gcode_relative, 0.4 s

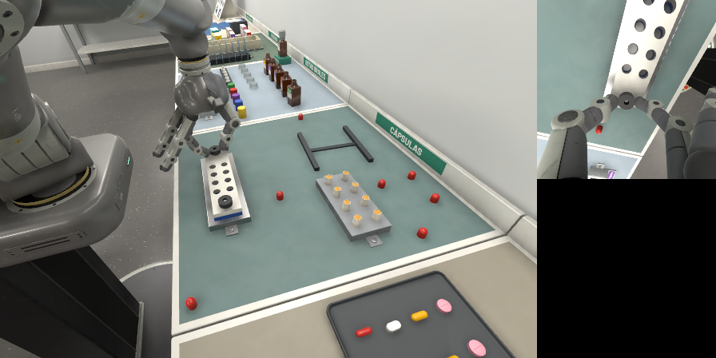R 364 88 62, 0 0 -100, -97 -22 0, 24, tips 0 -25 176, 30 122 160, 0 22 178, -30 125 157. Base. Camera 361 -472 407, 18 74 -65, 96 -28 -6

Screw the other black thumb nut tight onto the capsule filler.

G91 G1 X-0.1 Y0.5 Z-0.5 A-0.2 B-0.1 C-42.3 S6.2
M100 (thumb) 0.0 13.2 -4.7
M100 (index) 0.0 -10.6 8.5
M100 (middle) 0.0 -20.1 -8.0
M100 (ring) 0.0 -9.1 6.8
